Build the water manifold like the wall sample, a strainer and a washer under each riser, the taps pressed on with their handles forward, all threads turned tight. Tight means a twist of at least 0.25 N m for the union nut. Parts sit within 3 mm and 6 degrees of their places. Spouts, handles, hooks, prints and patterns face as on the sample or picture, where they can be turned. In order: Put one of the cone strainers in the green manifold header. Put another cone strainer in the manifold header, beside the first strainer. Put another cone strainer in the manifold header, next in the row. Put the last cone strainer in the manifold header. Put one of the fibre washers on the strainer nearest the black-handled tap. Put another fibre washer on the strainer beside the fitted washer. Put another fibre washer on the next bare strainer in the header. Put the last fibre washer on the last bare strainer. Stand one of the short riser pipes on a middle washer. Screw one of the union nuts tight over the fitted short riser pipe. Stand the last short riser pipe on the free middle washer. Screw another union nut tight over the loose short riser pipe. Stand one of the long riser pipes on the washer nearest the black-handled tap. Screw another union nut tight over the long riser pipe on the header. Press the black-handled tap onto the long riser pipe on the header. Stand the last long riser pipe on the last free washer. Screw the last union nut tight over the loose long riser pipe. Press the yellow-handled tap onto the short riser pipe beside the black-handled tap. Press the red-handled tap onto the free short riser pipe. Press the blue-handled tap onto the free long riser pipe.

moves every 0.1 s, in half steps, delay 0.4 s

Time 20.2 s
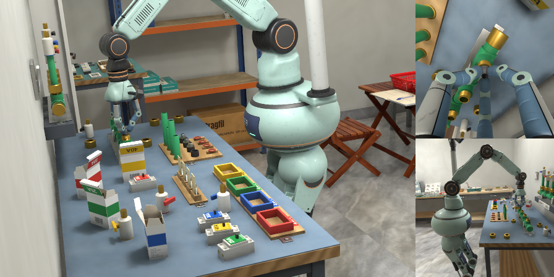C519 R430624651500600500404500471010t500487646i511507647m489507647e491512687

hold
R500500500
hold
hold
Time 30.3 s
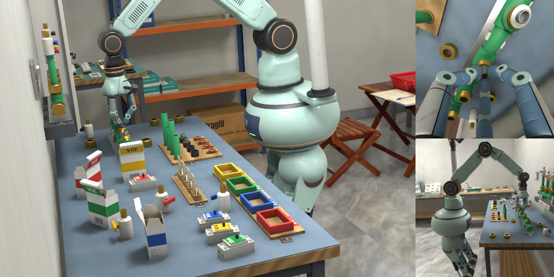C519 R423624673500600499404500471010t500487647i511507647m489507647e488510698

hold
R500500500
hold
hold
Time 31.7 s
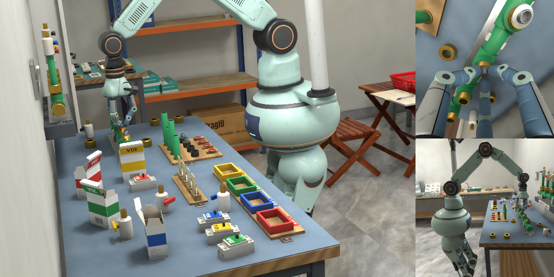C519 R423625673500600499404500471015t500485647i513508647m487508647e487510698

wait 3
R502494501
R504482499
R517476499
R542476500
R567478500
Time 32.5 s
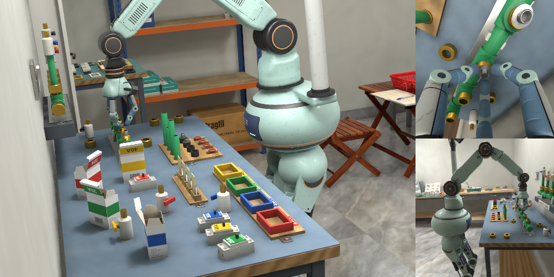C519 R423625673500600499404500471023t500481647i517510647m483510647e487511698

R584476499
R594476500
R598476501
R597480498
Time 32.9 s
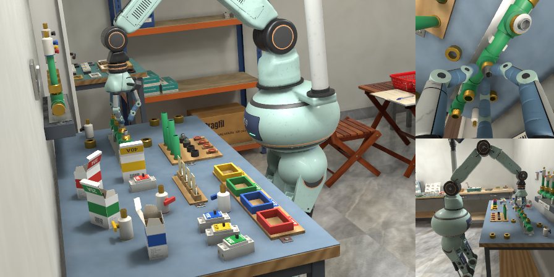C519 R427621673500600499404500471023t500481647i517510647m483510647e492506698

R597488498
R592506499
R586530499
R567550500
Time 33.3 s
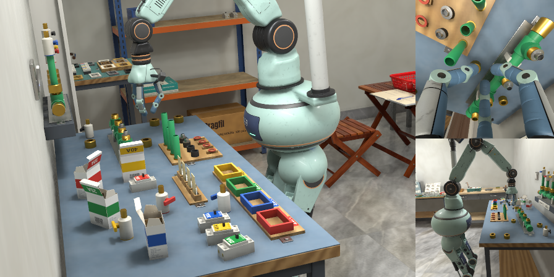C519 R447616673499600499404499471023t500481647i517510647m483510647e505495701

R542564500
R521562500
R506544500
R502526499
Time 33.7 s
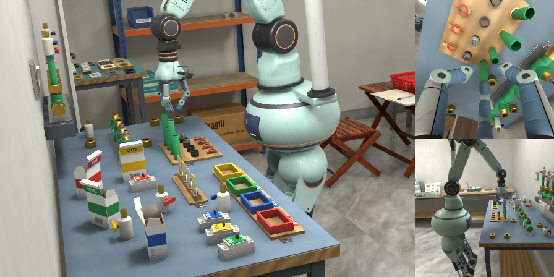C519 R468617672499600500404499471023t500481647i517510647m483510647e516489702

R502510501
hold
R500500500
hold
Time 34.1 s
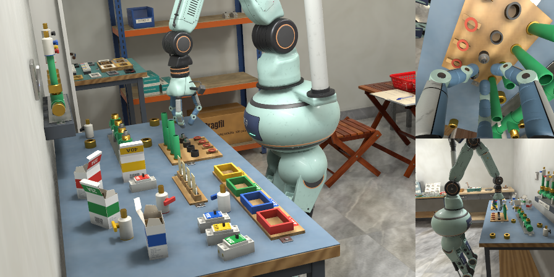C519 R474630672500600500404500471023t500481647i517510647m483510647e511493697

R500508500
R500520500
R498532499
R498542499
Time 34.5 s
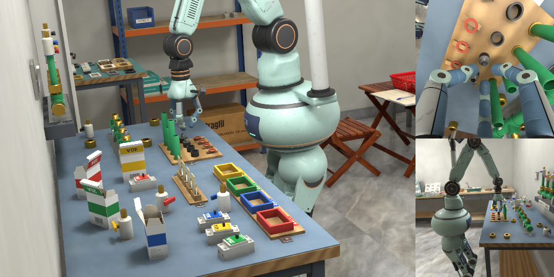C519 R474631672500600500404500471023t500481647i517510647m483510647e510493697

R500542500
R500530500
R500516500
hold
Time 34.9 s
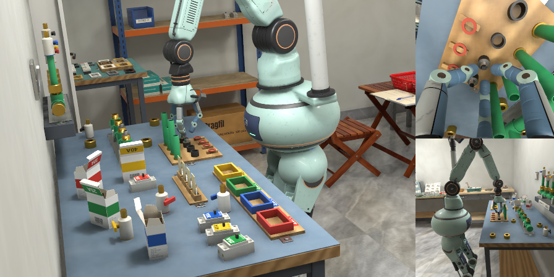C519 R474636672500600500404500471023t500481647i517510647m483510647e507496695

hold
hold
Rt500506500i495497500m505497500
hold
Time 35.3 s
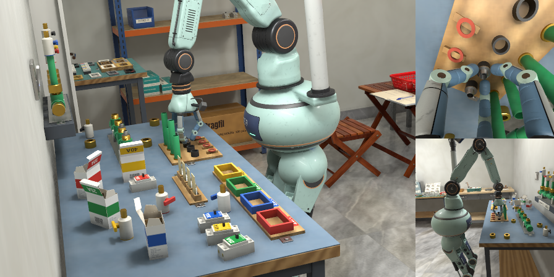C519 R474642672500600500404500471023t500481647i517510647m483510647e502500692

Rt500506500i495497500m505497500
Rt500506500i495497500m505497500
Rt500501499i495497499m506497499
Rt500503498i497498498m504498498
Rt500507496i493496495m508495495
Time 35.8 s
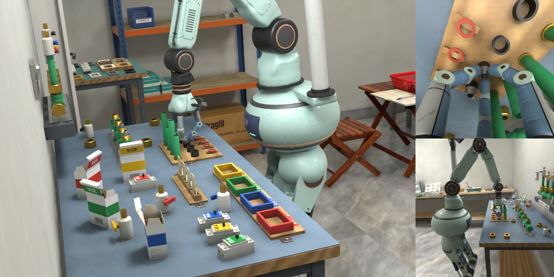C519 R474642672500600500404500471014t500485647i513507647m487508647e502500692

Rt500510495i489494493m511493493
R500498500
R500488500t500509496
R500470500t500508497
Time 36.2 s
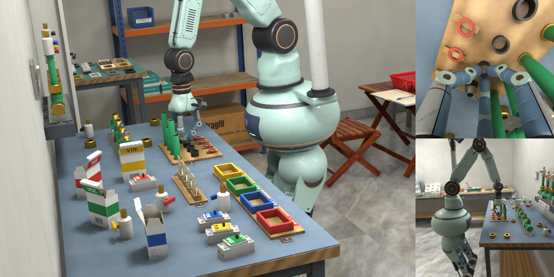C519 R474642672500600500404500471011t500486647i511506647m488507648e502500692

R498448501
R491428503
R481410509
R464406514
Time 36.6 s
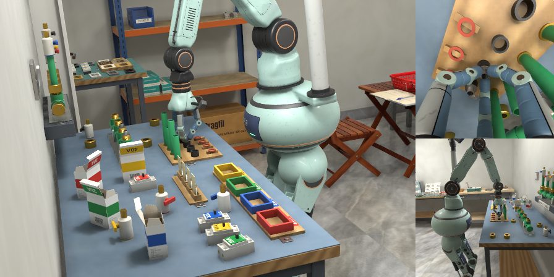C519 R474640672500600500404500471010t500488646i511506647m488507647e503499693

R443414522
R424436529
R406458534
R399484536
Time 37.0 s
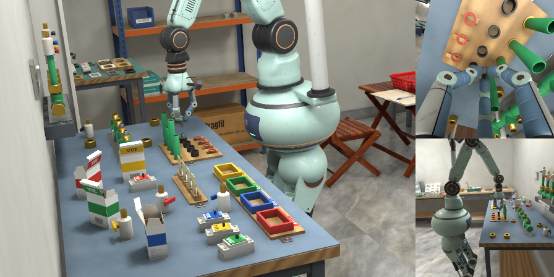C519 R470623674500600499404500471010t500488647i511507647m488507647e513491700

R398502538
R398510538
R398514538
R403514537
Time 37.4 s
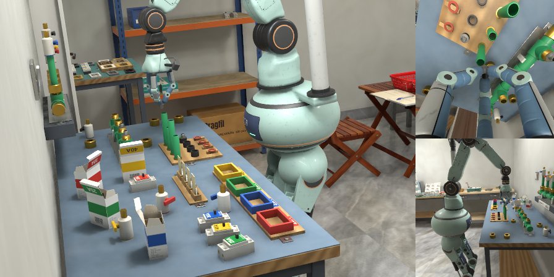C519 R453610680500600499404500471010t500488647i511507647m488507647e514489706

R410514535
R427516528
R455518518
R477516508
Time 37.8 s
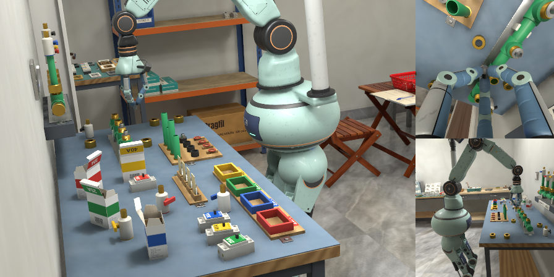C519 R431612689501600499404501471010t500488647i511506647m488507647e499497707

R493508504
Ri489494494m512494493
hold
hold
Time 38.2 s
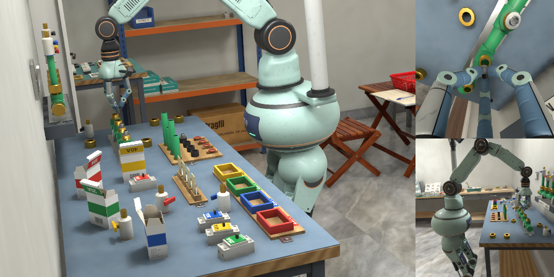C519 R417616694501600499404500471010t500488647i511506647m488507647e489506708

R500502500
R498506499
R501510498
R501510498
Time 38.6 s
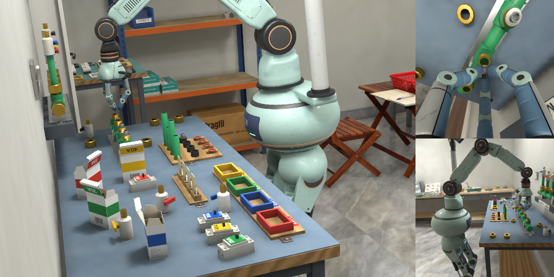C519 R416616694500600499404500471010t500488647i511507647m489508647e488507709

R500510500
R500510500
R500510500
R500510500
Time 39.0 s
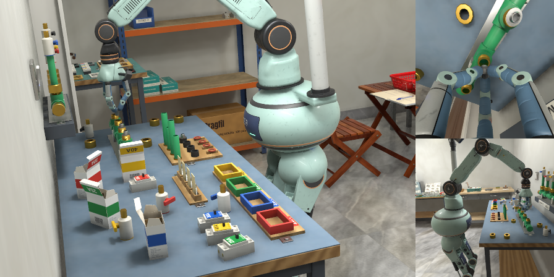C519 R416618694500600499404500471010t500488647i511507647m489508647e487507708

R500510500
R500510500
R500510500
R500510500t500507497i488495494m512492493
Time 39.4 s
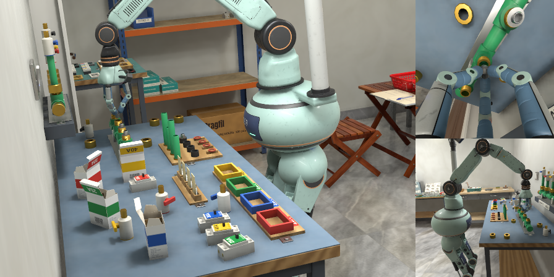C519 R416620694500600499404500471010t500488647i511507647m489508647e487508708

R502510501
R502510501
R500510500
R500510500
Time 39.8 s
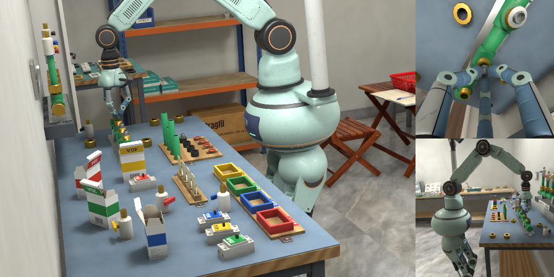C519 R416622694500600499404500471010t500488647i511507647m489508647e486509708

R500510500
R500510500
R500508500
R500500500
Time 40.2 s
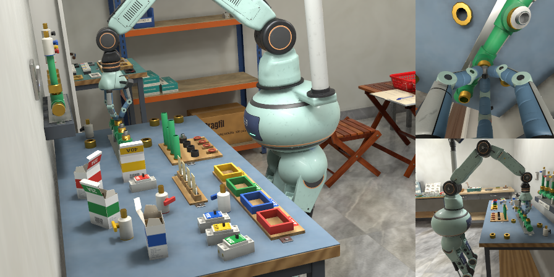C519 R416624694500600499404500471010t500488647i511507647m488507647e485510708

hold
R500500500
hold
hold
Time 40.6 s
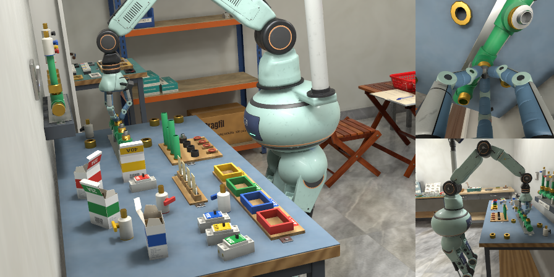C519 R416625694500600499404500471010t500488647i511508647m488507647e484511708

Ri489493494m512493493
Rt500504498i493495496m507496496
Rt500501500i499499500m501499500
Rt500498500i501501500m498501500
Rt500496500i503502500m496502500
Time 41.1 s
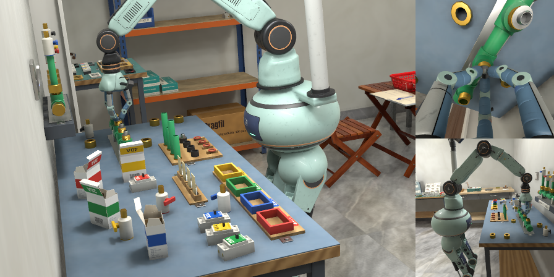C519 R416625694500600499404500471010t500488647i511508647m488507647e484511708

Rt500494499i506503499m494503499
Rm496502499
Ri503501500
hold
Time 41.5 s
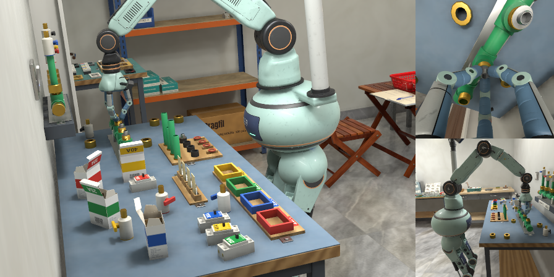C519 R416625694500600499404500471012t500486648i511508647m488508648e484511708

hold
Ri500499500
Rm500499500
hold
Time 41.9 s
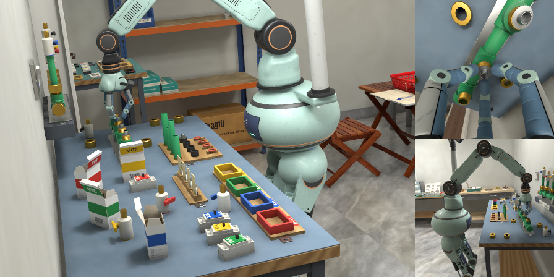C519 R416625694500600499404500471023t500480647i517510647m483510646e484511708

R500494500t500501500
R500480500
R509466499
R531452495
R555448490
R582460485
R600476481
R605486480
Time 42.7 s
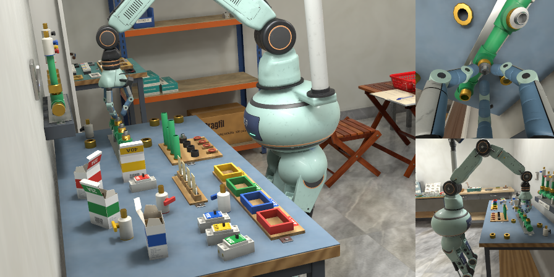C519 R417621694500600499404500471023t500481646i517510647m483509646e487508708

R605492480
R606500480
R602512481
R595534483
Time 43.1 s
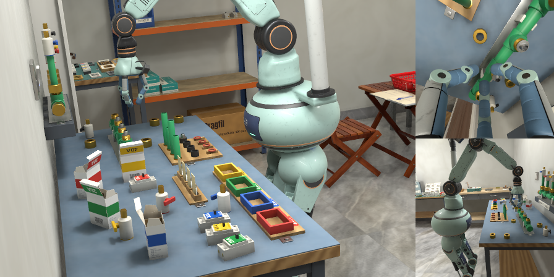C519 R434613691499600499404499471022t500481646i517510647m483509646e500497708

R580554485
R554568489
R529568494
R513554498
